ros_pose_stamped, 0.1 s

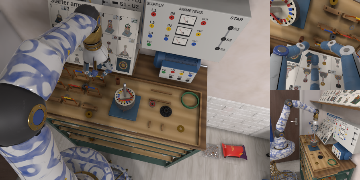R 496 50 205, 0 0 -100, 19 98 0, 29, tips 0 -22 146, 20 11 146, -20 11 146. Base. Camera 120 -158 797, 48 7 -87, 22 -97 4
pose: {position: {x: 0.4961, y: 0.0502, z: 0.2052}, orientation: {x: -0.097, y: -0.995, z: 0.001, w: 0.001}}
gripper: {position: 0.0292}
thumb: {thumb_x: 0.0000, thumb_y: -0.0225, thumb_z: 0.1461}
index: {index_x: 0.0197, index_y: 0.0112, index_z: 0.1461}
middle: {middle_x: -0.0198, middle_y: 0.0111, middle_z: 0.1462}
base: {forward: 0.0000, left: 0.0000, turn_left: 0.000}

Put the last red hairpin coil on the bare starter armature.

pose: {position: {x: 0.4896, y: 0.0866, z: 0.1870}, orientation: {x: -0.310, y: -0.951, z: 0.001, w: 0.001}}
index: {index_x: 0.0198, index_y: 0.0112, index_z: 0.1461}
middle: {middle_x: -0.0199, middle_y: 0.0111, middle_z: 0.1462}
base: {forward: 0.0000, left: 0.0001, turn_left: 0.000}
